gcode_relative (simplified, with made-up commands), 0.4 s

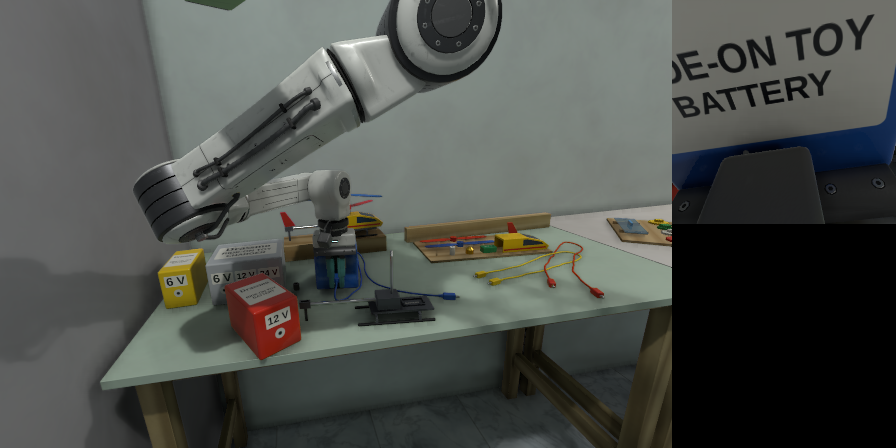R 627 -101 32, -1 1 -100, -70 -72 0, 12. Base. Camera 117 359 369, 71 -65 -28, -69 -72 -6

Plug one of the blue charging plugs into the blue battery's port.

G91 G1 X0.8 Y-0.4 Z-0.6 A-1.4 B-1.2 C-0.4 S0.0
